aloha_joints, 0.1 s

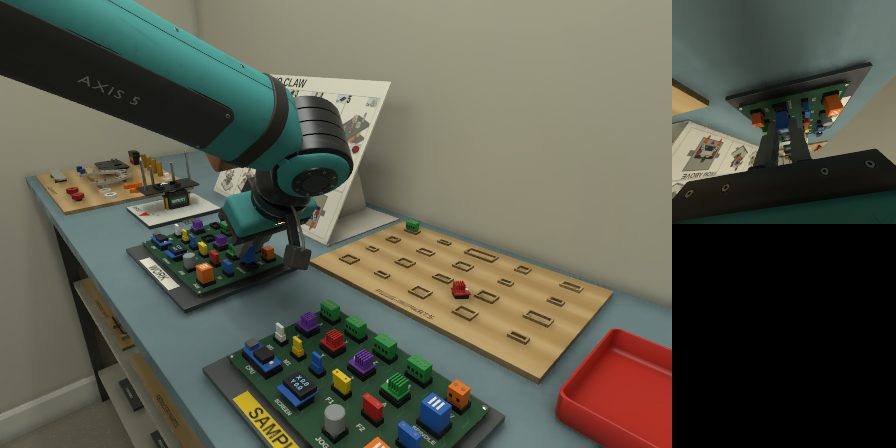R joints 15 -3 121 46 70 -110, 603 10 54, 18 65 -74, -97 26 0, 15. Camera 216 -405 313, 77 52 -38, 56 -83 0
[0.261, -0.057, 2.110, 0.801, 1.214, -1.912, 0.13]

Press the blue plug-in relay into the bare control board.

[0.259, -0.047, 2.125, 0.806, 1.194, -1.929, 0.00]
